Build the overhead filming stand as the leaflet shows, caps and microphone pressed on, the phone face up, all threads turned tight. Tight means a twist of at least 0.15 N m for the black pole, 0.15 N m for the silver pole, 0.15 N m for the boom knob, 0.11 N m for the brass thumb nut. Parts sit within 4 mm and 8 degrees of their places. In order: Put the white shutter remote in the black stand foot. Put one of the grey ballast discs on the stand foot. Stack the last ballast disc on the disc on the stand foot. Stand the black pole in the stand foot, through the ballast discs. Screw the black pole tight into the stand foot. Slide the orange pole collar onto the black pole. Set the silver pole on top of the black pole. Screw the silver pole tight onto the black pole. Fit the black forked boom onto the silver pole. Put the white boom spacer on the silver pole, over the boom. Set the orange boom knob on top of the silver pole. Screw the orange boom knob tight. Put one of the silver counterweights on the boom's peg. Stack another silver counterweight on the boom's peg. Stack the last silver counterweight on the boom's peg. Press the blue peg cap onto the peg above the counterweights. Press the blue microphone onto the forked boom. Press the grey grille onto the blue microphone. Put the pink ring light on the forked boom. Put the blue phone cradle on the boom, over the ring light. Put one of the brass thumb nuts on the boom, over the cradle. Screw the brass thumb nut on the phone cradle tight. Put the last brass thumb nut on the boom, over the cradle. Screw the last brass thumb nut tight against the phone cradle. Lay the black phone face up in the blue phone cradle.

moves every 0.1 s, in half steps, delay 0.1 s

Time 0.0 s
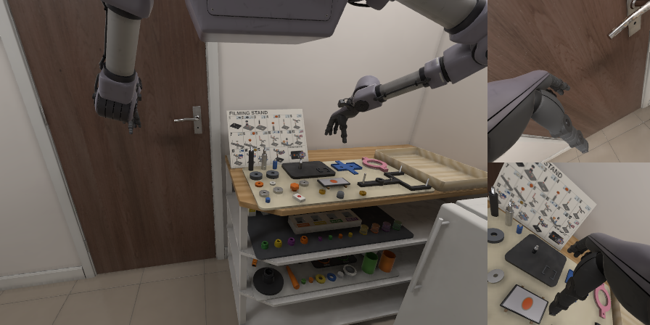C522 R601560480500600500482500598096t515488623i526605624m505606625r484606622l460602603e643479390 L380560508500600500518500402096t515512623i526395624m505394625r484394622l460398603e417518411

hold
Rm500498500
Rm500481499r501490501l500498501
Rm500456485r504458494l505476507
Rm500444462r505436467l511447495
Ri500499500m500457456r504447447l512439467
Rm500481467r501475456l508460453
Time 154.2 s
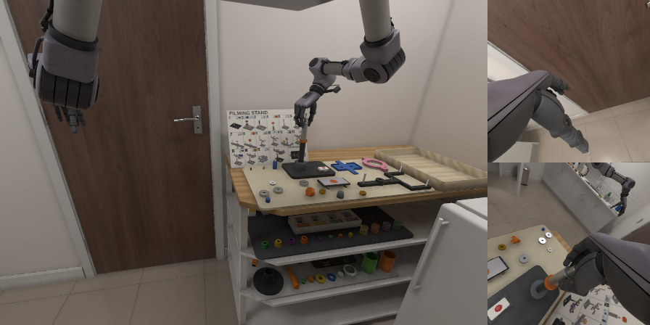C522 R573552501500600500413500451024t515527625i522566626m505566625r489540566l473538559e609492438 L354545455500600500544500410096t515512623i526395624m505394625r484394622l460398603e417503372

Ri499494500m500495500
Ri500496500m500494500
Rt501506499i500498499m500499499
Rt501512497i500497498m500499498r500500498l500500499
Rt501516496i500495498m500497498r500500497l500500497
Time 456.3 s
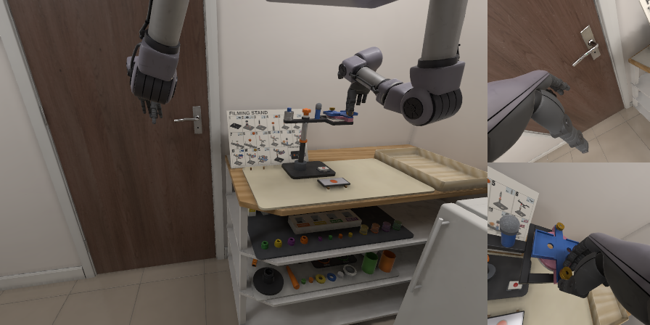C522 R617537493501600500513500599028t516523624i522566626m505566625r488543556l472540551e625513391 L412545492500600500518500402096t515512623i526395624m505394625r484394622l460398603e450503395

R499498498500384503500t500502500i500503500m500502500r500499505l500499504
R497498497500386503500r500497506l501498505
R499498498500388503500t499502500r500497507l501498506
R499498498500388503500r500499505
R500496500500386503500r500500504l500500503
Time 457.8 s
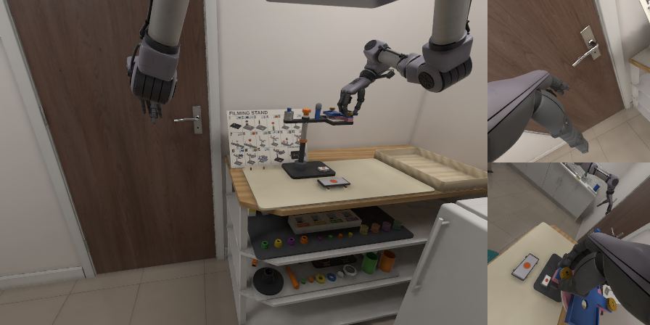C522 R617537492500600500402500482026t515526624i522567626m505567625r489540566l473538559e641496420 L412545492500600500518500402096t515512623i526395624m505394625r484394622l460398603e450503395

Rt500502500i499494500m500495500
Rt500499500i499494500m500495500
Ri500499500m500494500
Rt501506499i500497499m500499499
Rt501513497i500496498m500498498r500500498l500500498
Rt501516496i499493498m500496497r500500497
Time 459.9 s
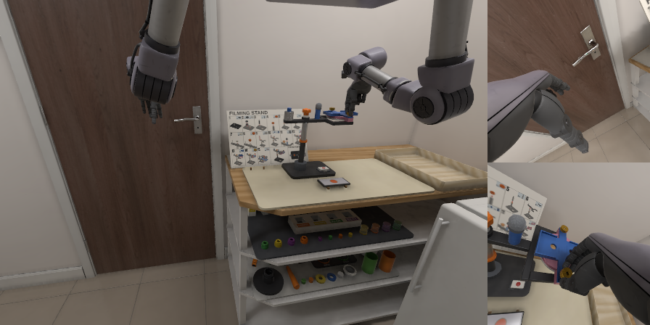C522 R616537493499600501542500591017t514529624i522561625m505562625r488542556l472540551e610516394 L412545492500600500518500402096t515512623i526395624m505394625r484394622l460398603e450503395

R500500500497610497500t504516496r500501500l500501500
R500500500497604497500
R500500500499594498500
R500498500499560498500
R500498500499524498500
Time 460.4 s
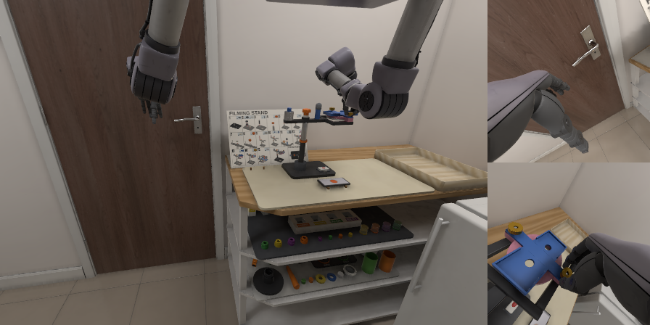C522 R617537493499600501597501523017t514529625i522561625m505562625r488543556l472540551e594514409 L412545492500600500518500402096t515512623i526395624m505394625r484394622l460398603e450503395

hold
Rt503511497i500494499m500496499
Rt502508498i500496499m500497499
R500500500t501503499i500498499m500499499
R500500500500492500500t499500500i500500499m500500499
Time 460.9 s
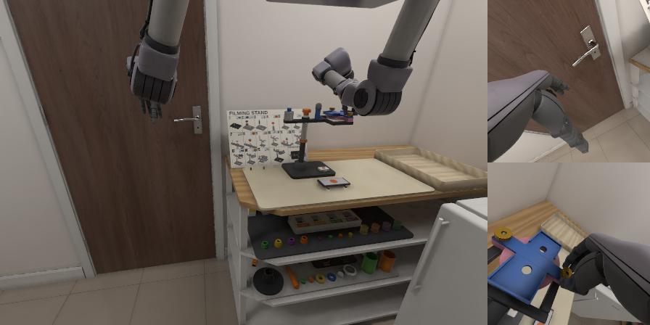C522 R617537493500600501598500518018t515529625i522562626m505562625r488543556l472540551e593514410 L412545492500600500518500402096t515512623i526395624m505394625r484394622l460398603e450503395

R500500500500460500500t500499500
R499500498500426500500i500501500m500501500
R499502498500404500500t500499500i500501500
R499502498500394500500t500498500i500503500m500503500
R499500498500390500500t500496500i501506500m500505500r500499503l500499502
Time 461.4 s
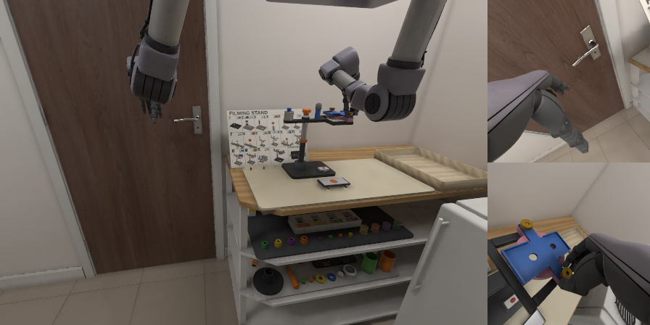C522 R617538493500600500574500567022t515527625i522563625m505564625r488543556l472540551e604516397 L412545492500600500518500402096t515512623i526395624m505394625r484394622l460398603e450503395

R499498498500388500500t500498500i500505500r500499505l501498505
R499498498501388502500r500499505l501497506
R499498498501388502500t500501499r500499505l500498506
R499500498500388503500t500501500r500499505
R499500498500386503500r500499504
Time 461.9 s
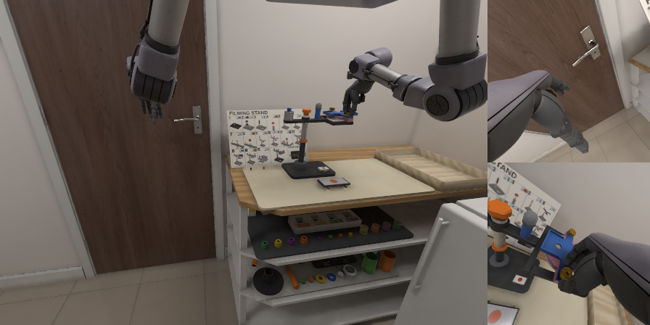C522 R616538492501600500492500600029t515524625i522569625m505568625r488542561l473537557e633509391 L412545492500600500518500402096t515512623i526395624m505394625r484394622l460398603e450503395

R502498499500388503500r500499503l500500501
R502498499500388503500
R502498499500388503500
R500498500498388501500
R500498500498392501500
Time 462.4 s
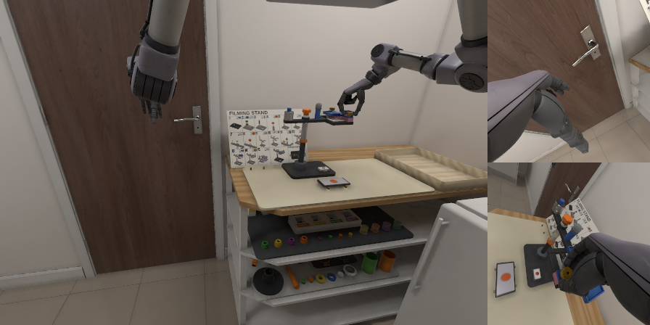C522 R617538492501600501407501537028t515525625i522569625m505568625r489540566l473537559e650495408 L412545492500600500518500402096t515512623i526395624m505394625r484394622l460398603e450503395

R498498501497404503500
R500498500497440503500
hold
R500500497499496498500
hold
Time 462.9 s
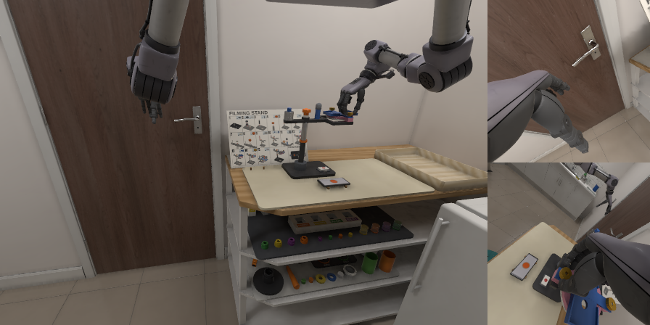C522 R617537492500600500402500482028t515525625i522569625m505568625r489540566l473537559e641496420 L412545492500600500518500402096t515512623i526395624m505394625r484394622l460398603e450503395

hold
Rt500503500i500498500m500499500
Rt500506500i500495500m500496500
Rt500506500
Rt500501499i500495500m500496500
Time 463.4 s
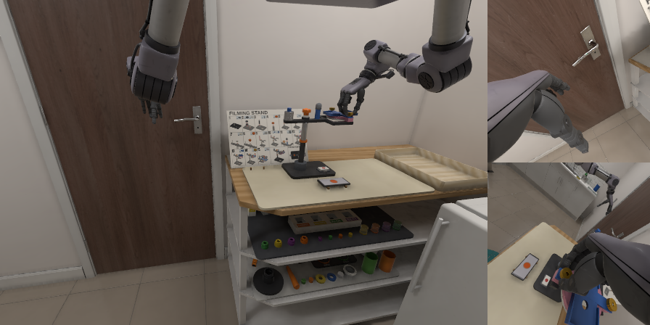C522 R617537492500600500402500482023t515528625i522565625m505566625r489540566l473537559e641496420 L412545492500600500518500402096t515512623i526395624m505394625r484394622l460398603e450503395

Rt500500499i500495500m500495500
Ri500495500
R500500500i499495500m500495500
Rt501504499i500499499m500500499
Rt501510498i500497499m500498499r500500499l500500499
Rt501515496i500494497m500496497r500500497l500500497
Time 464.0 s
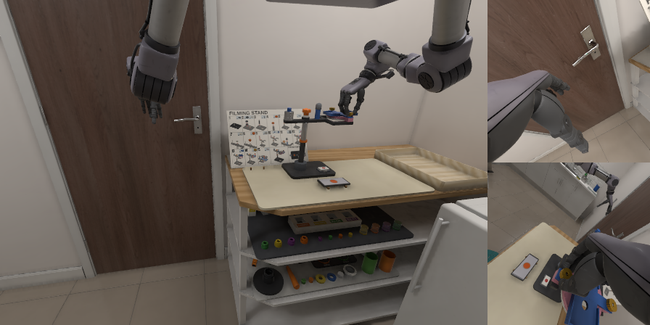C522 R616537492500600500402500482019t515527624i522561625m505562625r489540566l473537559e641496420 L412545492500600500518500402096t515512623i526395624m505394625r484394622l460398603e450503395

R500500500500506500500t501515496i499493497m500494497
R500500500500538500500i499492497m500493497r500500497
R500500500500574500500r500500497l500500498
R501500502500598500500m500494498l500500498
R500500503500608500500r500500497l500500498
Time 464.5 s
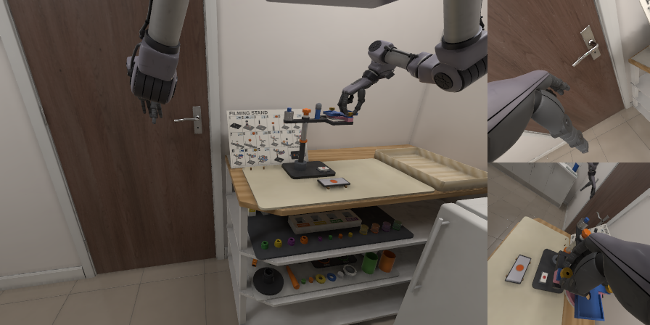C522 R616538492501600499404501527017t514529624i522561625m505561624r489540561l473537555e650495409 L412545492500600500518500402096t515512623i526395624m505394625r484394622l460398603e450503395

R500500503503612500500r500501497l500501498
R500500503503614500500
R500500500503612500500r500501497l500501498
R501500502503610500500
R501500502502614499500
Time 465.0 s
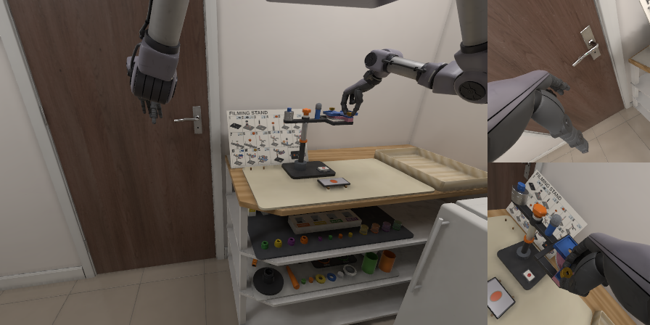C522 R616537492500600500463500593017t514529624i522561625m505562625r488541557l473538553e647500394 L412545492500600500518500402096t515512623i526395624m505394625r484394622l460398603e450503395

R501500502499612498500t503513497r500501499l500501499
R501500502499612498500
R503500500499614498500
R502500499499612498500
R500500500497610497500
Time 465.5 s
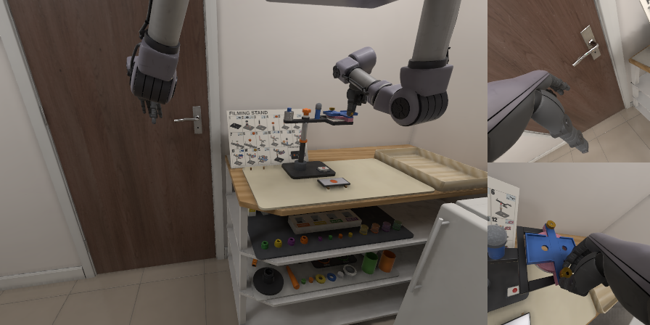C522 R617538493499600501568500573017t515529624i522561625m505561625r488542556l472539552e604516397 L412545492500600500518500402096t515512623i526395624m505394625r484394622l460398603e450503395

R500500500497604497500
R500500500499594498500t501514496m500495498r500501500l500501499
R502498499499556498500
R500498500499522498500
hold
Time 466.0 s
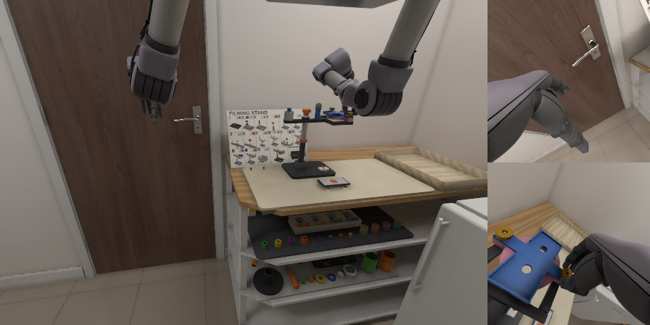C522 R617537493500600501598500519017t515529624i522561625m505561625r488543556l472540551e593514409 L412545492500600500518500402096t515512623i526395624m505394625r484394622l460398603e450503395

hold
Rt501510497i500494498m500496498
R500500500498492501500t500503499i500498499m500498499
R500500500498462501500t500499500i500501500m500501500
R500500500500426500500
R499500498500402500500t500499500i500501500m500501500
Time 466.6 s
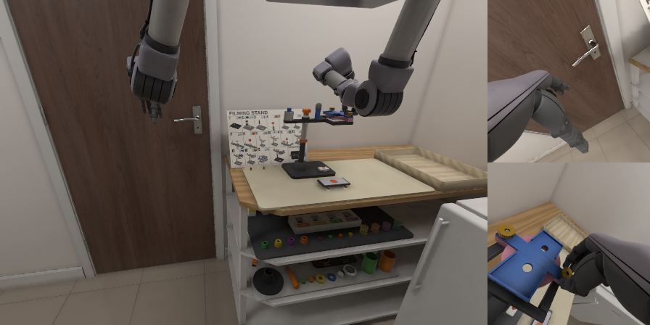C522 R617537493500600500593500536020t515527624i522562625m505562625r488543556l472540551e596515404 L412545492500600500518500402096t515512623i526395624m505394625r484394622l460398603e450503395

R499500498500394500500i500501500m500501500
R499500498501390502500t500497500i500503500m500503500
R499500498501388502500m500503500
R499498498501388502500
R497498500501388502500t500499500i500502500m500503500r500498503l500499503
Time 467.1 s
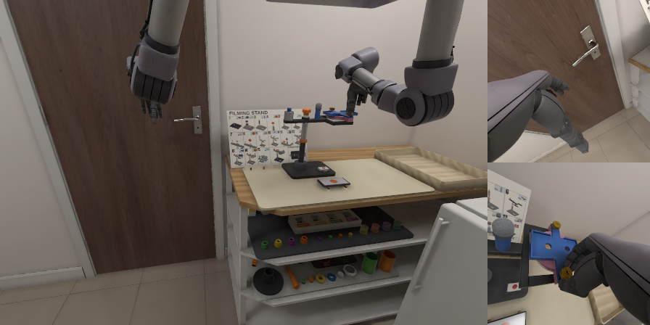C522 R617538493501600500532500595025t515525624i522565625m505565625r488543556l472540551e617515392 L412545492500600500518500402096t515512623i526395624m505394625r484394622l460398603e450503395

R499500498500388503500t500501500i500502500r500499505l500499504
R499500498500386503500r500499505l500499504
R502498499500388503500r500499506l500499505
R502498499500388503500i500501500
R502498499497390503500r500499504l500499504
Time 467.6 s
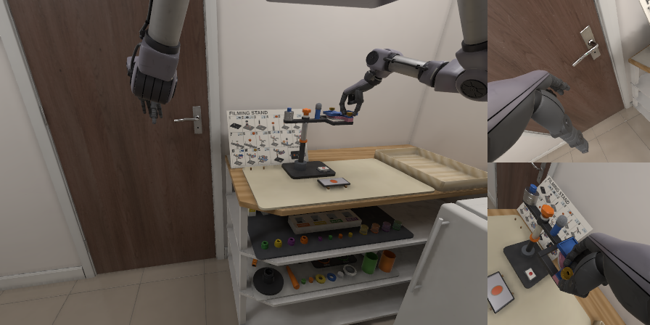C522 R616538492501600500435501576028t515525624i522568625m505568625r488542562l473539555e651498396 L412545492500600500518500402096t515512623i526395624m505394625r484394622l460398603e450503395

R502498499497390503500r500499502l500499502
R500498500500392503500r500499502
R500498500500406503500
R499498498498440501500
hold
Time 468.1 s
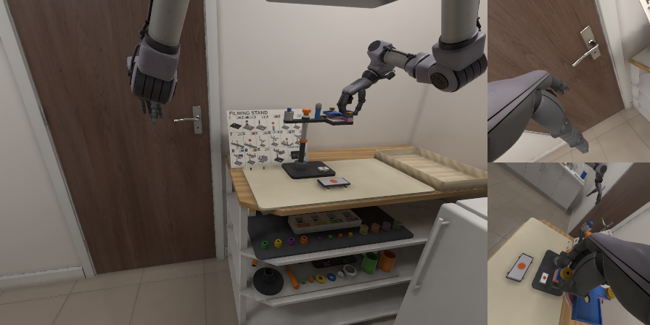C522 R617538492500600501400500492028t515525624i522568625m505568625r489540566l473538559e644496417 L412545492500600500518500402096t515512623i526395624m505394625r484394622l460398603e450503395

R502500499
hold
Rt500502500i500498500m500499500
Rt500505500i500495500m500496500
hold
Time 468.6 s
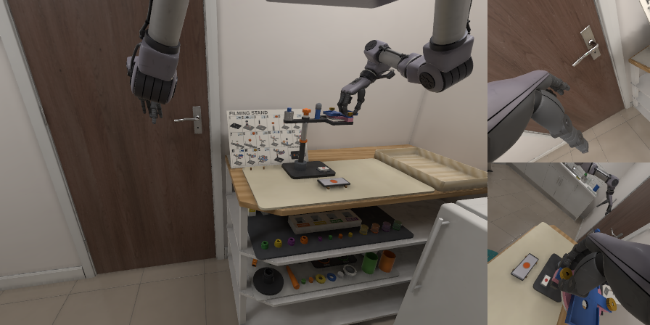C522 R617537492500600501402500482027t515526624i522568625m505568625r489540566l473538559e642496420 L412545492500600500518500402096t515512623i526395624m505394625r484394622l460398603e450503395

Rt500499500i500495500m500496500
Rt500499500i500495500m500496500
Ri500495500m500496500
Ri499495500m500496500
Rt500504499i500498499m500500499
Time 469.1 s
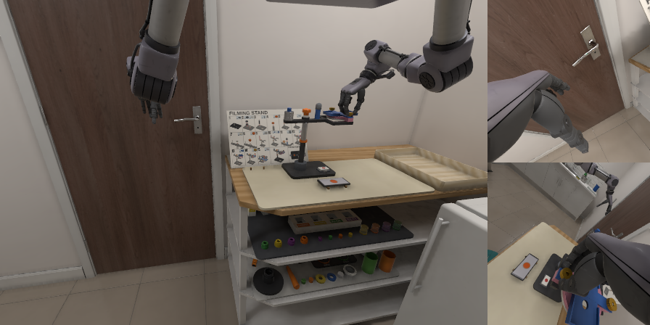C522 R616537492500600500402500482020t515526625i522561626m505562625r489540566l473538559e642496420 L412545492500600500518500402096t515512623i526395624m505394625r484394622l460398603e450503395

Rt501510498i500497499m500498499r500500498l500500499
Rt501515496i500494497m500495497r500500497l500500497
R500500500500506500500t501515496i499493497
R500500500500538500500i499492497m500493497r500500497
R498500501500574500500m500493498r500500497l500500498
R498500501500598500500t502514496l500500498
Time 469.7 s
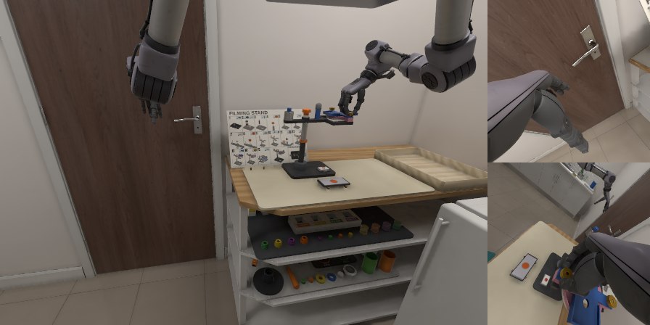C522 R617537492500600500400500500017t514529624i522561625m505562624r489540563l473538556e647495413 L412545492500600500518500402096t515512623i526395624m505394625r484394622l460398603e450503395

R500500503500608500500r500500497l500500498
R501500502501612502500l500501498
R500500500503612500500r500501497l500501498
R498500501502610499500
R500500503502612499500t502513497i499491498r500501498l500501498
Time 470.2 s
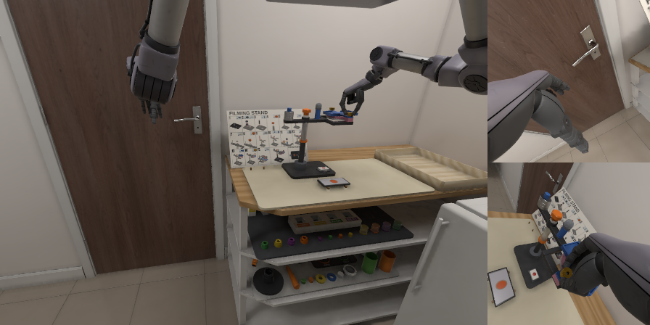C522 R616537492500600499437500577017t515529624i522561625m505562625r489540559l473539553e651497396 L412545492500600500518500402096t515512623i526395624m505394625r484394622l460398603e450503395

R501500502502614499500
R501500502502616499500
R503502500499612498500r500501499l500501499
R502502499499614498500
R502500499497610497500
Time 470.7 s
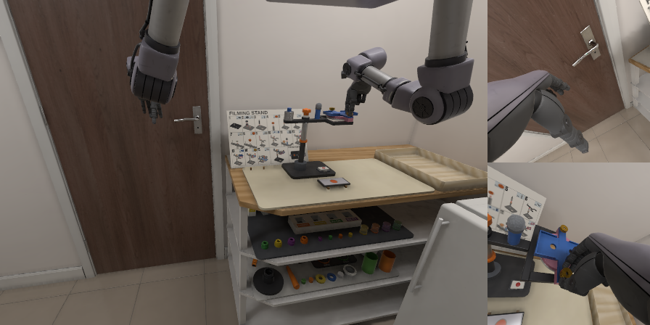C522 R617537493499600500542500591017t515528624i522560626m505561625r488542557l472540551e611516394 L412545492500600500518500402096t515512623i526395624m505394625r484394622l460398603e450503395

R500500500497612497500
R500502500499604498500
R500500497499594498500
R500500497499558498500
hold
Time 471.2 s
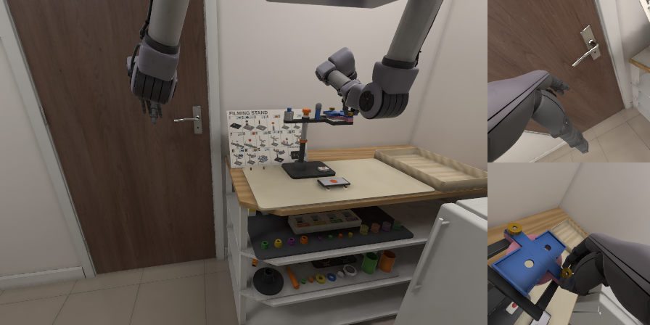C522 R617537493499600501596500527017t515528624i522560626m505561625r488542556l472540551e594515408 L412545492500600500518500402096t515512623i526395624m505394625r484394622l460398603e450503395

hold
R500500500497500500500
hold
hold
Rt501511497i500494498m500495498r500501500
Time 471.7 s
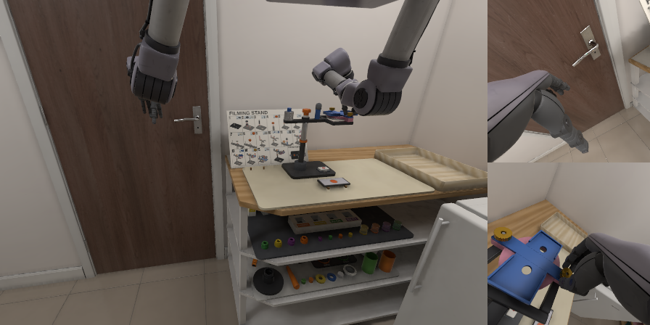C522 R617537493500600500598500518017t515528624i522560626m505561625r488542556l472540551e593514410 L412545492500600500518500402096t515512623i526395624m505394625r484394622l460398603e450503395

R499500498500492500500t500504499i500498499m500498499
R499500498500460500500t500499500i500501500m500501500r500499500
R499502498500426500500r500499500
R499502498500402500500t500499500m500501500
R498500501501392502500t500499500i500501500m500501500
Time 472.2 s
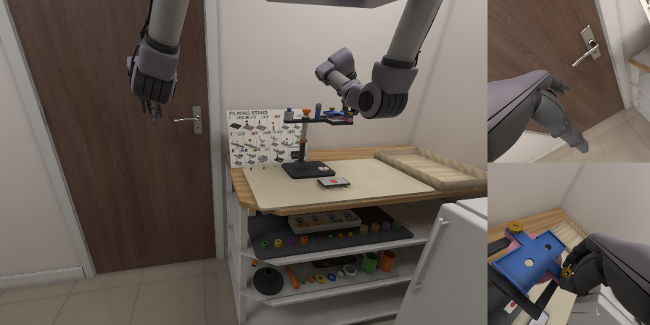C522 R617538493500600500590500544020t515527624i522562626m505562625r488542556l472540551e596515404 L412545492500600500518500402096t515512623i526395624m505394625r484394622l460398603e450503395

R498500501501388502500t500497500i500502500m500503500
R499498498501388502500t500495500i501506499m500505500r500499503l500499502
R499498498501386502500t500497500m500505500r500499505l500499504
R499498498501386502500t500499500r500499505l500499504
R499500498500388503500t500502500i500501500r500499506l500499505
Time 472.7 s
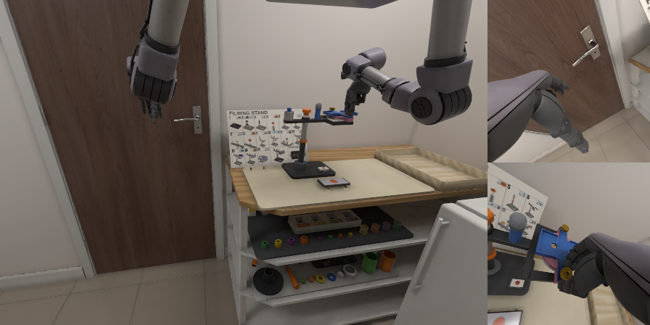C522 R616538493501600500500500600030t515523624i522568625m505568625r489541560l472539553e633509391 L412545492500600500518500402096t515512623i526395624m505394625r484394622l460398603e450503395

R499498498500390503500r500499505l500499504
R502498499500390503500r500500504l500499504
R502498499500388503500
R503498500500388503500
R501498502498388501500
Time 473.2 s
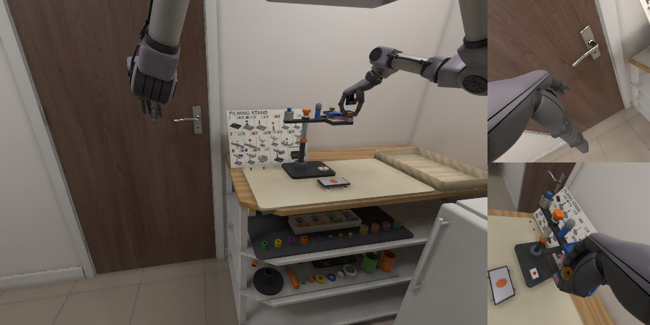C522 R616538492501600500415501553029t515525624i522568625m505568625r489540566l473538559e652494404 L412545492500600500518500402096t515512623i526395624m505394625r484394622l460398603e450503395

R500498500498396501500
R497496500498404501500
R500498500498442501500
R500498500
R502500499497496500500
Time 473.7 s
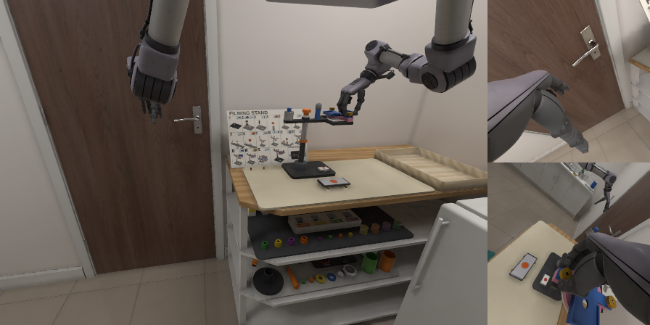C522 R616538492500600501401500483029t515525624i522568625m505568625r489540566l473538559e642496419 L412545492500600500518500402096t515512623i526395624m505394625r484394622l460398603e450503395

hold
hold
Rt500502500i500499500m500498500
Rt500505500i500495500m500495500
Rm500495500
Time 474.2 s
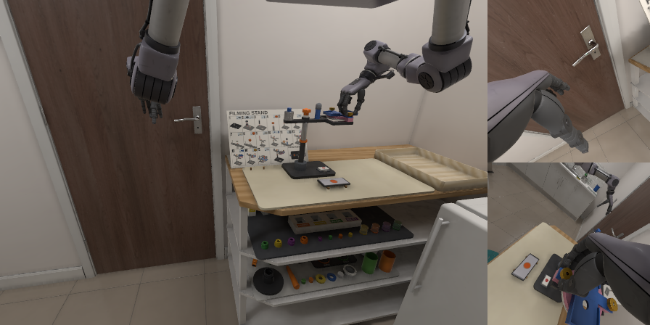C522 R617538492500600500402500482025t515526625i522567625m505567625r489540566l473538559e641496420 L412545492500600500518500402096t515512623i526395624m505394625r484394622l460398603e450503395

Rt500502500i500495500m500495500
Rt500499500i500495500m500495500
Ri500495500m500495500
Ri500497500m500500499
Rt500508498i500499499m500498498
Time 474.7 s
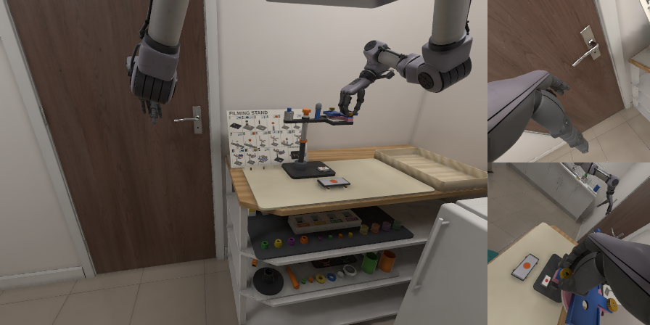C522 R616538492500600500402500482021t515526625i522561626m505562625r489540566l473538559e641496420 L412545492500600500518500402096t515512623i526395624m505394625r484394622l460398603e450503395

Rt501514497i500497499m500496498r500500497l500500498
hold
R500500500500506500500t501511497i500495498r500500497l500500497
R500500500500538500500m500494498r500500497
R498500501500574500500l500500498
R500500500502598499500r500500497l500500498
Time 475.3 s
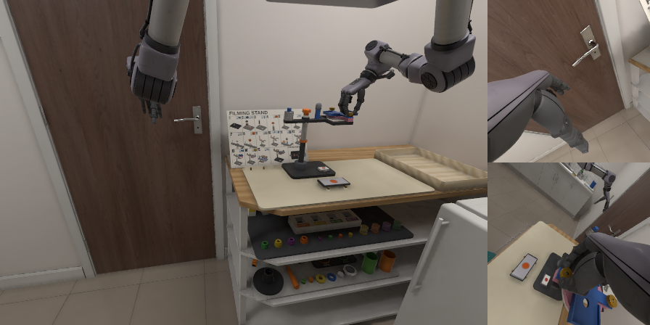C522 R617538492500600500400500493018t515528624i522561625m505562625r489540562l473538556e644496417 L412545492500600500518500402096t515512623i526395624m505394625r484394622l460398603e450503395

R498500501502608499500t501512497i500495499r500500497l500500498
R498500501501610502500t501513496i499494498m500493497l500501498
R500500503501612502500t501514496i499493498r500501497l500501498
R500500503503612500500l500501498
R500500503502614499500l500501498
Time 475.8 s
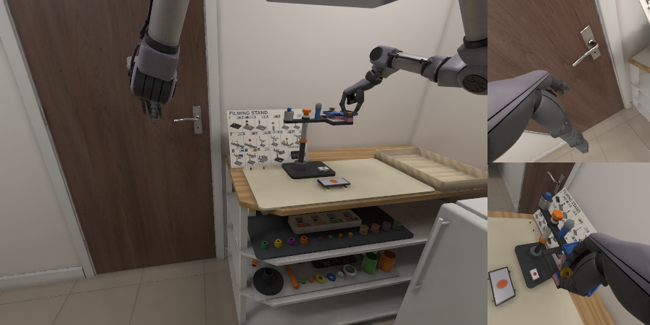C522 R616538492500600499444501583017t515529624i522561625m505561625r488541557l473539553e647500394 L412545492500600500518500402096t515512623i526395624m505394625r484394622l460398603e450503395

R501500502502614499500r500501499
R501500502502614499500
R501500502500614497500
R503500500499614498500
R503500500499614498500
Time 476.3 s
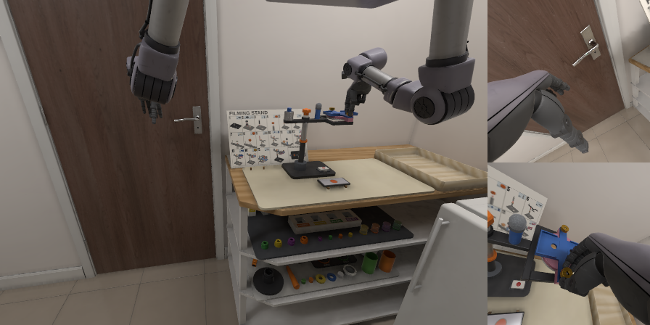C522 R616538493499600500532500595017t515529624i522561625m505561625r488542556l472540551e618514392 L412545492500600500518500402096t515512623i526395624m505394625r484394622l460398603e450503395

R502500499497612497500
R500500500497606497500
R500500500497594497500
R502498499499556498500
R502498499499522498500
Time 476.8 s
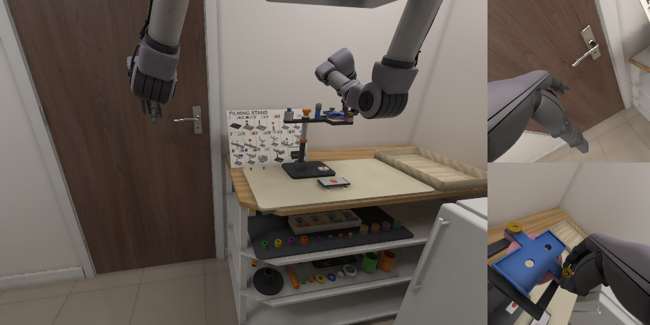C522 R617538493500600501596500527017t515529624i522561625m505561625r488542556l472540551e594514408 L412545492500600500518500402096t515512623i526395624m505394625r484394622l460398603e450503395

hold
R500500500
Rt501511498i500495499m500495498r500501500
R500500500500498500500t500504499i500498499m500498499
R500500500500492500500t500499500i500501500m500501500r500499500
R499500498500460500500r500499500
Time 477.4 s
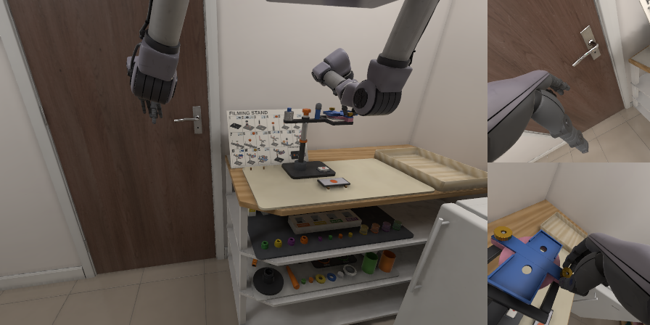C522 R617538493500600500598500519019t515528624i522562625m505562625r488543556l472540551e593514410 L412545492500600500518500402096t515512623i526395624m505394625r484394622l460398603e450503395

R499500498500426500500t500499500i500501500m500501500
R499500498500404500500t500499500i500501500m500501500
R500500500500394500500t500497500i500503500m500503500
R500500500500388500500t500497500i500503500m500503500
R499498498501388502500t500498500i500504500m500504500r500499502l500499502
